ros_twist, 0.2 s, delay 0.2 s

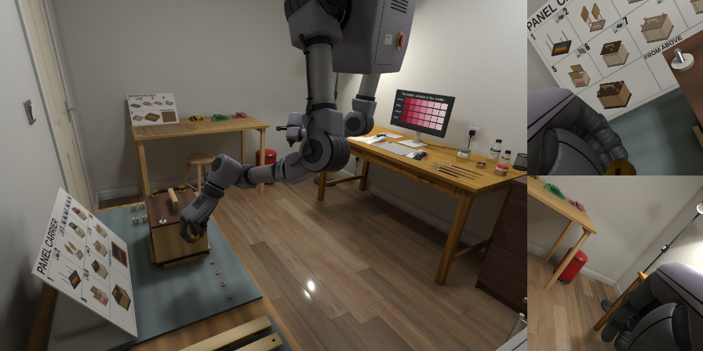R 463 -328 231, 17 -27 -95, 57 -76 32, 12, tips 15 34 124, 22 60 125, 5 61 126, -11 40 66, -27 38 60. L 230 463 157, 0 0 -100, -12 -99 0, 18, tips 14 -30 124, 22 -65 126, 5 -63 125, -12 -42 56, -28 -40 51. Base. Camera -397 884 669, 60 -70 -39, -75 -66 2

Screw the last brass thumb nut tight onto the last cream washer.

right_twist: {linear: {x: 0.000, y: 0.000, z: 0.000}, angular: {x: 0.00, y: 0.00, z: 0.00}}
right_gripper: {position: 0.012}
right_thumb: {thumb_x: 0.000, thumb_y: 0.000, thumb_z: 0.000}
right_index: {index_x: 0.000, index_y: 0.000, index_z: 0.000}
right_middle: {middle_x: 0.000, middle_y: 0.000, middle_z: 0.000}
right_ring: {ring_x: 0.000, ring_y: 0.000, ring_z: 0.000}
right_little: {little_x: 0.000, little_y: 0.000, little_z: 0.000}
left_twist: {linear: {x: 0.174, y: 0.055, z: 0.121}, angular: {x: 0.03, y: 0.00, z: 0.56}}
left_gripper: {position: 0.004}
left_thumb: {thumb_x: 0.000, thumb_y: 0.000, thumb_z: 0.000}
left_index: {index_x: 0.000, index_y: 0.000, index_z: 0.000}
left_middle: {middle_x: 0.000, middle_y: 0.000, middle_z: 0.000}
left_ring: {ring_x: 0.000, ring_y: 0.000, ring_z: 0.000}
left_little: {little_x: 0.000, little_y: 0.000, little_z: 0.000}
cmd_vel: {linear: {x: 0.000, y: 0.000}, angular: {z: 0.00}}
